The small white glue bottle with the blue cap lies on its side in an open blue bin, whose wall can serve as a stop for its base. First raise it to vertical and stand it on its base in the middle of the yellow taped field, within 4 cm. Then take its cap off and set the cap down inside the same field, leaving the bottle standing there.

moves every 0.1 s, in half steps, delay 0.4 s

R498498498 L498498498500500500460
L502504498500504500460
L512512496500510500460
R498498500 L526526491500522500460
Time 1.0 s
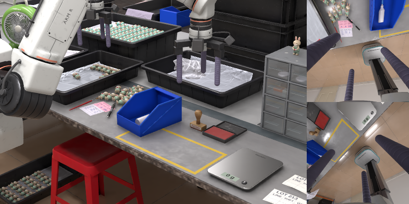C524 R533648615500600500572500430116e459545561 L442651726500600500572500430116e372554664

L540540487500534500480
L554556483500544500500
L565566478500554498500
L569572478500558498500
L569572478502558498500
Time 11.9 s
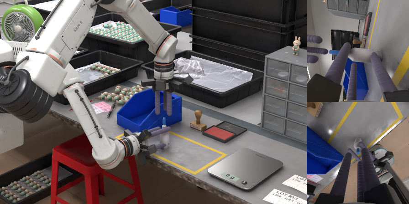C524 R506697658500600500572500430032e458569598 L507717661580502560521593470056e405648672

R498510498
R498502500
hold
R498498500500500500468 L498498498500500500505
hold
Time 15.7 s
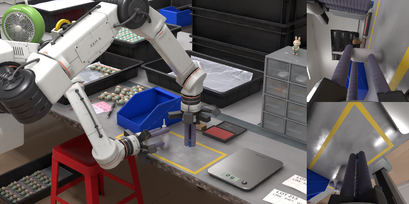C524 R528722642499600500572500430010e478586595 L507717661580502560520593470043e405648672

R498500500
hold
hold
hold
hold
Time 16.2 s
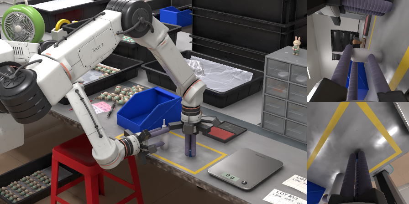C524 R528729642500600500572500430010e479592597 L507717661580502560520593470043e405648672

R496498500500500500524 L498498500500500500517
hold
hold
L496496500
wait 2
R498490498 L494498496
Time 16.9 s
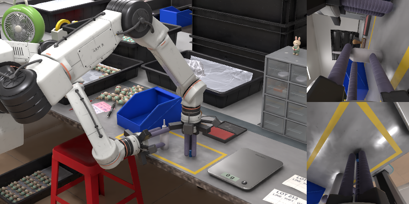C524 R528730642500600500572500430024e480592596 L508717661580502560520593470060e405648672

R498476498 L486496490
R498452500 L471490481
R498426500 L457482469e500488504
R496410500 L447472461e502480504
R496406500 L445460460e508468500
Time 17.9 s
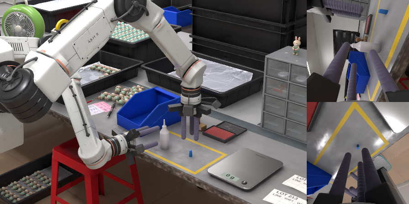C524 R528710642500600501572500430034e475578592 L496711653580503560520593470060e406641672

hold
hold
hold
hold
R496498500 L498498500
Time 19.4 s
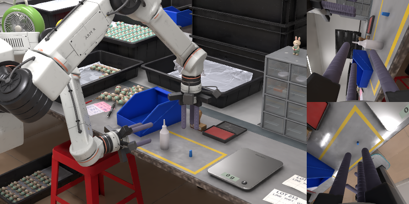C524 R528702642500600500572500430034e473574590 L491707649580502560520593470060e407636672

done
